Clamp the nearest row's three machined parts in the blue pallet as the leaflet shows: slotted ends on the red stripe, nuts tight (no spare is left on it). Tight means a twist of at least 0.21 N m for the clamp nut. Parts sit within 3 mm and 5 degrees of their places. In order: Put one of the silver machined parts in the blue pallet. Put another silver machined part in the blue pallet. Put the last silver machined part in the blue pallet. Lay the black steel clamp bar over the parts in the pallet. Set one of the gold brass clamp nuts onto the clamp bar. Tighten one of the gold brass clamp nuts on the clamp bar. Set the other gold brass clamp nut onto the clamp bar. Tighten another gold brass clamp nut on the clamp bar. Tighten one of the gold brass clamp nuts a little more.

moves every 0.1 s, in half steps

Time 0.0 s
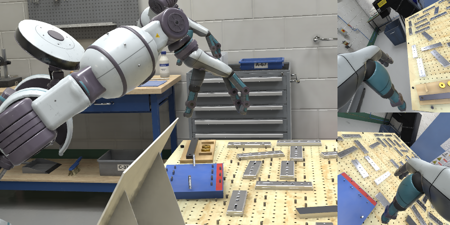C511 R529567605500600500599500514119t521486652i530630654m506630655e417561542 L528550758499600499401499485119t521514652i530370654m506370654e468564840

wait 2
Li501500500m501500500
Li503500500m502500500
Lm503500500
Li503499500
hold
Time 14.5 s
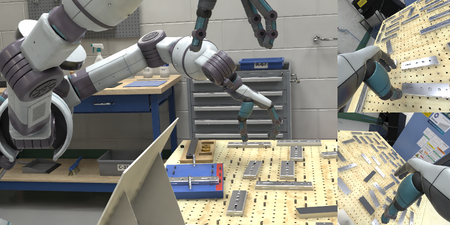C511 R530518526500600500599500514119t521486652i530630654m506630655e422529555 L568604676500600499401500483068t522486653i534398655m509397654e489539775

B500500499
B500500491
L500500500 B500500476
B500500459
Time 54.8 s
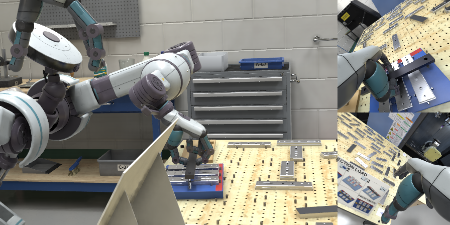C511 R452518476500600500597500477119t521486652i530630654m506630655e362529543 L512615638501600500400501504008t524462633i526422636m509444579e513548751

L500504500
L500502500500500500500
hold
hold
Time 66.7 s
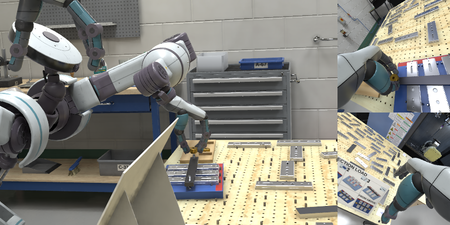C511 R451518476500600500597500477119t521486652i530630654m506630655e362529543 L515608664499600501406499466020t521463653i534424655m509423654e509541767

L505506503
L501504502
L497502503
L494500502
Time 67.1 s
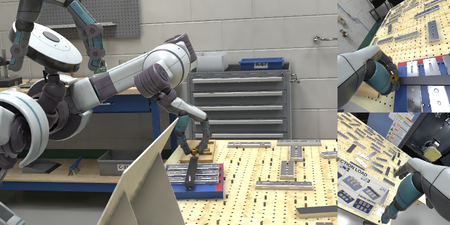C511 R452518476500600500597500477119t521486652i530630654m506630655e362529543 L515609664499600500406499466020t521463653i534424655m509423654e510542767

L496500499
L497502497
L498502494
L501502496
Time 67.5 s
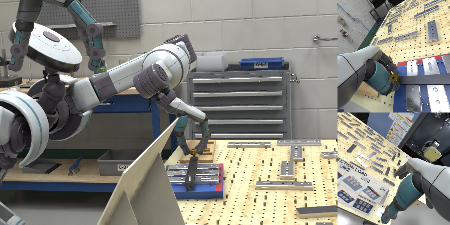C511 R452518476500600500597500477119t521486652i530630654m506630655e362529543 L515609664499600500406499466019t521463653i534424655m509423655e510542766

L503502497
L504502501
L503502503
L501502504
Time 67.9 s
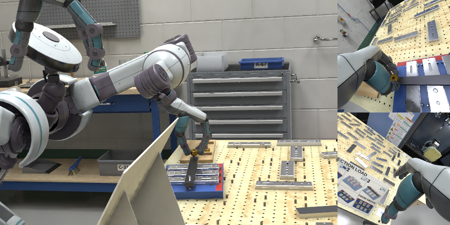C511 R451518476500600500597500477119t521486652i530630654m506630655e362529543 L516610664499600501406499466020t521463653i534424655m509423655e510542767

L497502505
L497502503t502478494i498512496
L496502499
L497502497
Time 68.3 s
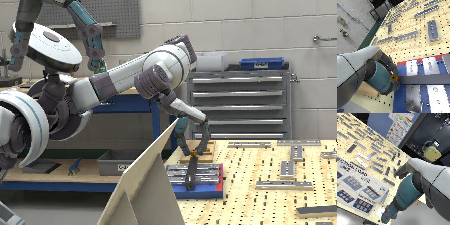C511 R452518476500600500597500477119t521486652i530630654m506630655e362529543 L515610664499600500406499466019t522463653i534424655m509423655e510542767

L499502496
L501504498
L502504499
hold
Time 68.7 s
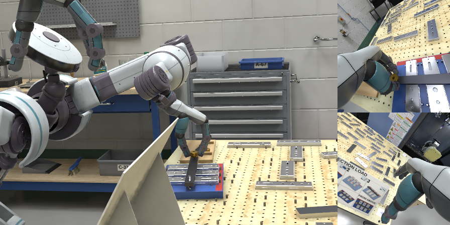C511 R452518476500600500597500477119t521486652i530630654m506630655e362529543 L515611664499600501406499466020t521463653i534424655m509423655e510543766

L500502500
hold
L500502500
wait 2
L500502500498522501500
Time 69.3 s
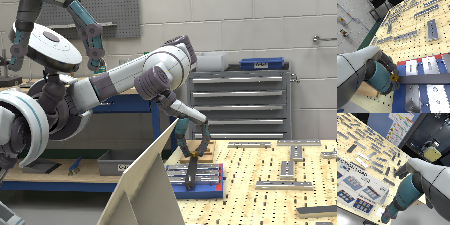C511 R451518476500600500597500477119t521486652i530630654m506630655e362529543 L515611664499600500405499468019t521463653i534424655m509423655e510543767

L500500500498548501500e494508550
L498500501498576501500
L498500501500598500500e486532608
L498500501498602501500
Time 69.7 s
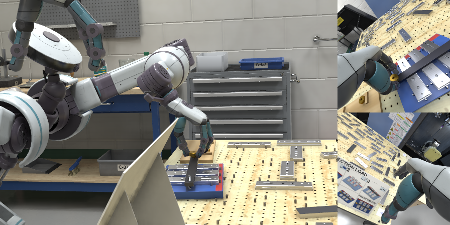C511 R452518476500600500597500477119t521486652i530630654m506630655e362529543 L515611664499600501404499528019t521463653i534424655m509423655e508547782

L496500501498598501500e481550601
L496500501496590501500e477534586
L496500499496584501500e479524564
L496500501497580503500
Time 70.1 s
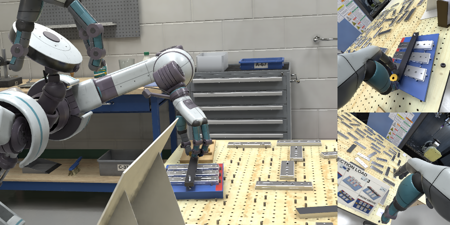C511 R452518476500600500597500477119t521486652i530630654m506630655e362529543 L515611664500600501441499581019t521463653i534424655m509423655e504554799

L496500501499576502500
L496500501499572502500
L496500501499572502500e509544504
L496500501499574504500
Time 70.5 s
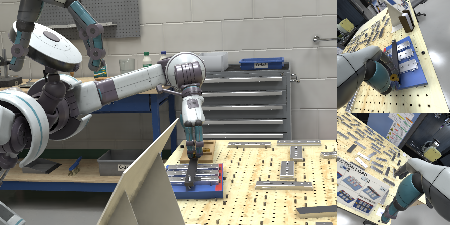C511 R452518476500600500597500477119t521486652i530630654m506630655e362529543 L515611664501600500492500600019t521463653i534424655m509423655e505563803

L496500501501576504500
L496500501501578502500e524542460
L496500501501584502500
L496500501502590501500e531540428
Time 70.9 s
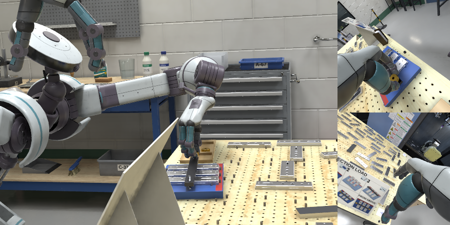C511 R452518476500600500597500477119t521486652i530630654m506630655e362529543 L515611664500600499551501586019t520463653i534425654m509423655e510573796

L496500501502598501500e533528407
L496500501502606501500e531516397
L496500501504612501500e527498386
L498500501504614499500e522488381
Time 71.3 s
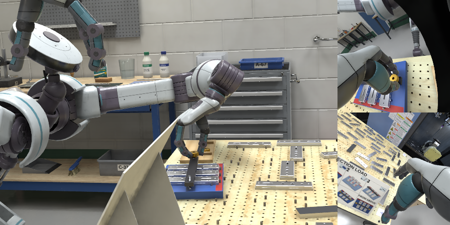C511 R452518476500600500597500477119t521486652i530630654m506630655e362529543 L515611664499600498597501524019t520464653i534425654m509423655e516577775

L498500501506592498500
L496500501506546498500
L497500503
L497500503504502499500
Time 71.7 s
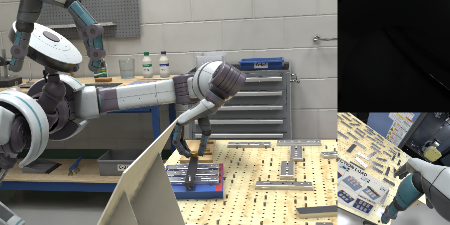C511 R452518476500600500597500477119t521486652i530630654m506630655e362529543 L515611664499600499600501493019t521464654i534425654m509424654e518577763

hold
L499500502
Lt502487497i499505498m500505498
L501500504502498499500t500499500i500501500m500501500
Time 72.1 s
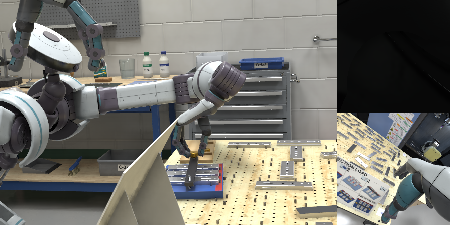C511 R452518476500600500597500477119t521486652i530630654m506630655e362529543 L515611664499600499600501493020t521465654i534425654m509424654e518577763

L501500504502496499500t500501500i500499500m500499500
L501500504502492499500
L501502504500484500500t500500499i500499500m500499500e500494513
L501500502500472500500t501500500i500499500m500499500
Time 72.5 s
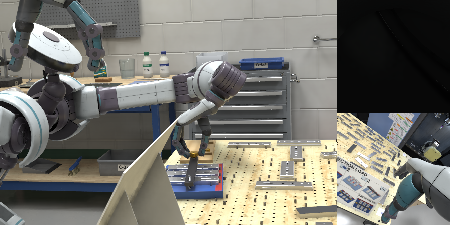C511 R452518476500600500597500477119t521486652i530630654m506630655e362529543 L515611664499600499600501501024t521467654i534424654m509422655e517576764

L501500502502450499500t501504500i500495500m500495500
L501500502502422499500t501507500i500491500m500490499e487492577
L499500504500402500500t500505499m500492499
L499498504498394501500t500501499m500496500e472482610
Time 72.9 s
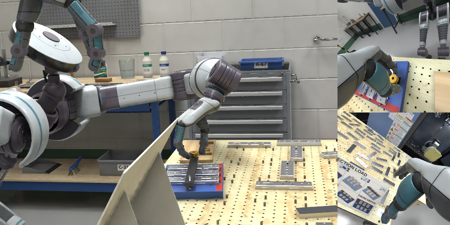C511 R452518476500600500597500477119t521486652i530630654m506630655e362529543 L515611665499600501582500557038t521473653i534415654m509413654e515575779

L499500502498396501500t500498499
L498496501496400499500t500498500e463464596
L498500501496406499500
L498498501496416499500
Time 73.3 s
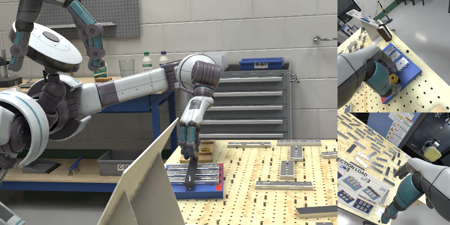C511 R451518476500600500597500477119t521486652i530630654m506630655e362529543 L515611665499600501525499597037t522471653i534414654m509413654e508568798

L498498501498422499500e471450544
L498498501498424499500
L498498499498426499500e478444519
L499498498498428499500
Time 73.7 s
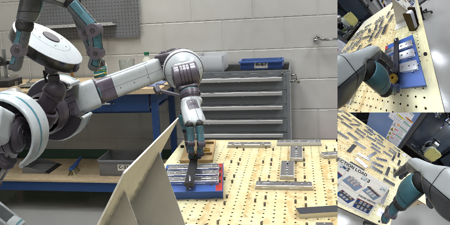C511 R452517476500600500597500477119t521486652i530630654m506630655e362529543 L515611664499600501470499595036t522471653i534414654m509413654e503557804

L499498498498428499500e494464493
L500502500499424498500
L501500498499422498500
L501498498499416498500e509452439
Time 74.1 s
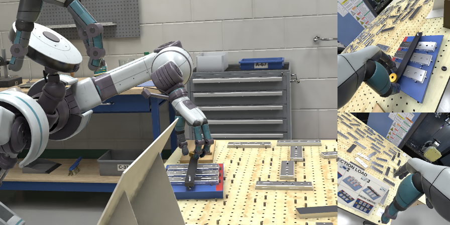C511 R452518476500600500597500477119t521486652i530630654m506630655e362529543 L514611664498600499424499565036t522471653i534414654m509413654e503550799

L501498498501408498500
L501498496501404498500e514444398
L501500496501400498500
L503498497504396499500e510452378
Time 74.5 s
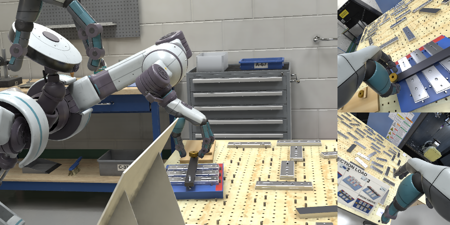C511 R451518476500600500597500477119t521486652i530630654m506630655e362529543 L514611664498600498400498499036t522471653i534414654m509414654e506540781

L504498499504394499500
L502496499503422497500e503476410
L502498499505464496500
L501498502503490497500
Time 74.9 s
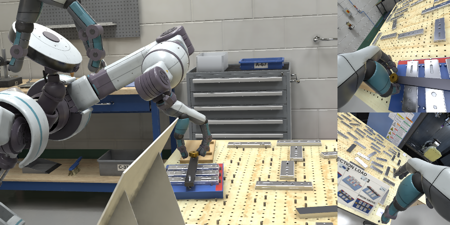C511 R452518476500600500597500477119t521486652i530630654m506630655e362529543 L515611664499600500411499455036t522471653i534414654m509414654e507535763

hold
hold
L501500498t500497500i499503500m500504500
L501500498500502500500t500493500i499507500m500507500
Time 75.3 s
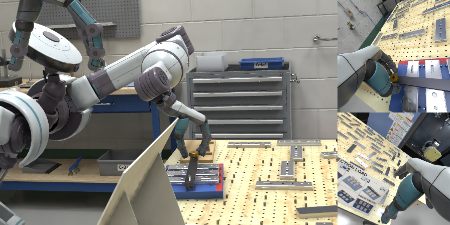C511 R452518476500600500597500477119t521486652i530630654m506630655e362529543 L515611664499600500411499455033t522469653i534416654m509415654e507535763

L502500499500504500500t500490500i500510500m500510500
L501498502500506500500t500490500i500505500m500505500
L498498501500516500500t500497500i500499500m500500499
L498500501500532500500t500496498i499503499m500503498
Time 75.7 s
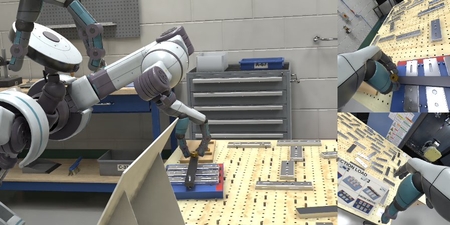C511 R452518476500600500597500477119t521486652i530630654m506630655e362529543 L515611664499600500407499464023t522463654i534420655m509419655e507535764

L498500501500556500500t500489496i499508498m499508497e494506560
L501500502500584500500t501481493i498513496m499513495
L499500502498600501500t501480494e489538614
L497500503498602501500t502479494i498512497m500512496
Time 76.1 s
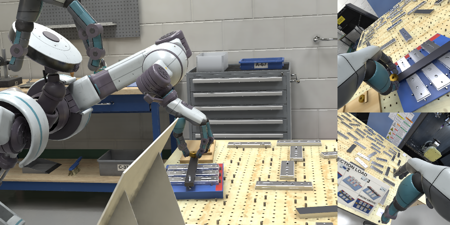C511 R452518476500600500597500477119t521486652i530630654m506630655e362529543 L515611664499600501403499526020t522462652i533422654m509421654e506539781

L497498503498598501500e485554606
L499498502496590501500
L499500502497584503500i499512496e487550570
L499500502497578503500
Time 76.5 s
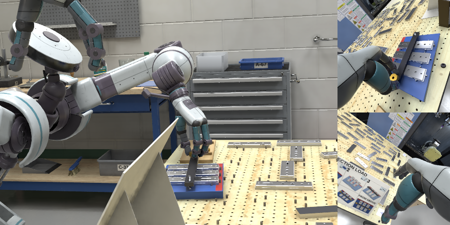C511 R452518476500600500597500477119t521486652i530630654m506630655e362529543 L515611664500600501440499580020t522462653i534423655m509421655e503550799

L499500502497574503500
L499500502499570502500e502542520
L498500501499570502500
L498500501499570502500
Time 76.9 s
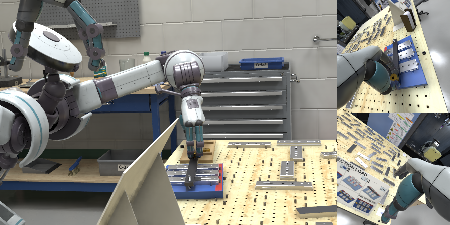C511 R452518476500600500597500477119t521486652i530630654m506630655e362529543 L515611664500600500488500599019t522462653i534423654m509421655e504559804

L499500502501572502500e520548482
L499500502501576502500
L498500501501582502500e529548450
L498500501502588501500
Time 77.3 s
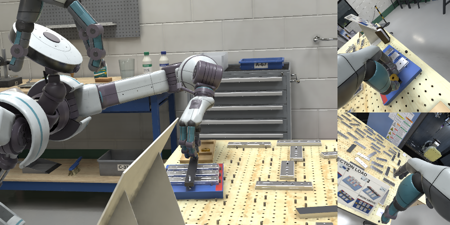C511 R452518476500600500597500477119t521486652i530630654m506630655e362529543 L515611665500600499545501589019t521462653i534423654m509421655e508570797

L501500502502596501500e534532415
L500500500502604501500
L500500500504606499500e530516389
L500500500504606499500e525504385
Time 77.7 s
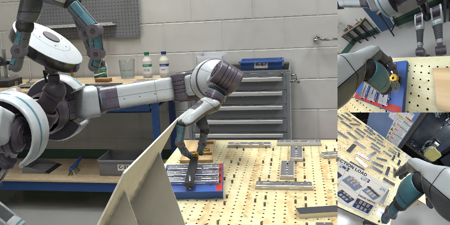C511 R452518476500600500597500477119t521486652i530630654m506630655e362529543 L515611665500600498595501533019t521462653i534424654m509422655e515576778

L500500500504606499500e518494389
L500500500504586499500e509482416
L498498501506544498500
hold
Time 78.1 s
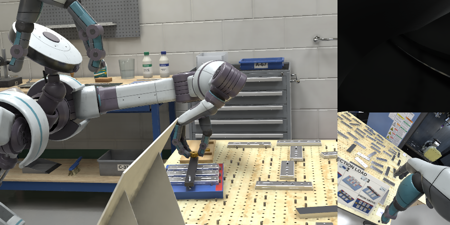C511 R452518476500600500597500477119t521486652i530630654m506630655e362529543 L515611664498600499599501484019t522463653i534424654m509423655e518575761

hold
L499500502501500498500
hold
hold
L499500502502498499500t501488497i499505499m500506498
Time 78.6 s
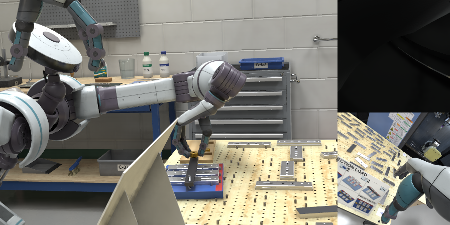C511 R452518476500600500597500477119t521486652i530630654m506630655e362529543 L515611664499600499599501483019t522463653i534424654m509423655e518575761

L499500502502496499500t500499500i500501500m500501500
L499500502501494498500t500501500i500499500m500499500
L499500502501490498500
L501500502502476499500i500498500m500499500e497492524
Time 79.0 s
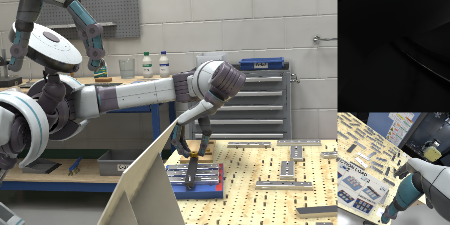C511 R451518476500600500597500477119t521486652i530630654m506630655e362529543 L515611665499600500599501487024t521466654i534423654m509421655e518575762

L501500502500458500500t501499500i500498500m500498500
L501500502499426498500t501503500i500495500m500495500e490496574
L499502502499398498500t501506499i500492500m500492499e482492603
L499498504499384498500m500494500e473484620
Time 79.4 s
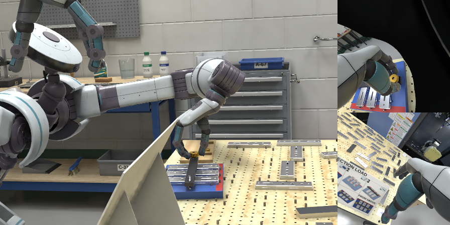C511 R452518476500600500597500477119t521486652i530630654m506630655e362529543 L515611664500600501593500537031t522469653i534418654m509417655e515573775

L499498502498384501500t499502500i499496500m500497500e466474618
L498498501496394499500
L500498500496404499500e463464588
L500500500496412499500t500499500
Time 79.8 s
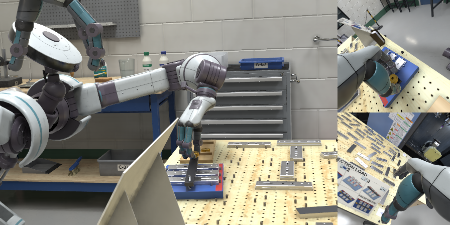C511 R451518476500600500597500477119t521486652i530630654m506630655e362529543 L515611665499600502540498592037t521471653i533414654m509414655e509566796

L498498501496420499500e466450556
L498500499496426499500
L499498498497428497500e473438522
L499498498497428497500
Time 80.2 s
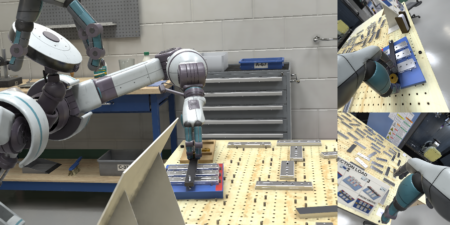C511 R452518476500600500597500477119t521486652i530630654m506630655e362529543 L515611665498600501485499599036t521471653i533414654m509414655e503554803

L499498498497430497500e490470503
L499498498498430499500e510516491
L502500499499424498500e521524471
L501500498499416498500
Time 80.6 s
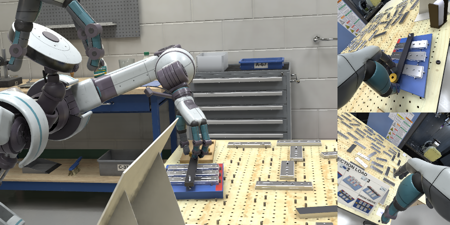C511 R451518476500600500597500477119t521486652i530630654m506630655e362529543 L514611665498600500436498577036t521471653i533414654m509414655e504554801

L501498496499412496500
L500496494501406496500e518450411
L501498496501400498500
L501498496501394498500e514448377
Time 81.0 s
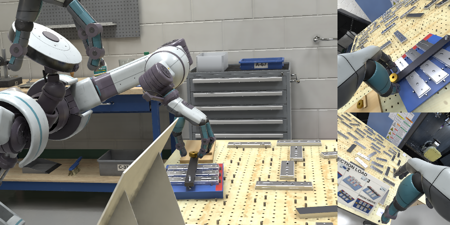C511 R451518476500600500597500477119t521486652i530630654m506630655e362529543 L514611664497600499402498519036t521471653i533414654m509414655e508546784

L503498497503392497500
L503496497503424497500
L501498498503468497500
L501498502503492497500
